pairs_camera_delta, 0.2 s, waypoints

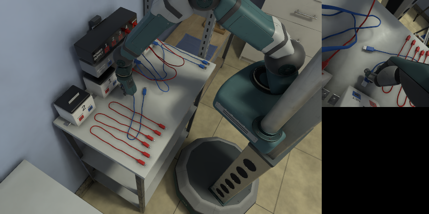R -177 -80 1018, -56 11 82, 56 78 28, 0, tips 49 54 113, 21 46 120, 5 40 64. Base. Camera 841, 5 -56 -82

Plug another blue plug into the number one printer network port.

position x=-11 y=-5 z=+5 rotation rx=-0.1 ry=+0.0 rz=+0.1 thumb thumb_x=-13 thumb_y=+2 thumb_z=+3 index index_x=+0 index_y=+0 index_z=+0 middle middle_x=+0 middle_y=+0 middle_z=+0 | base forward=+0 left=+0 turn_left=+0.0
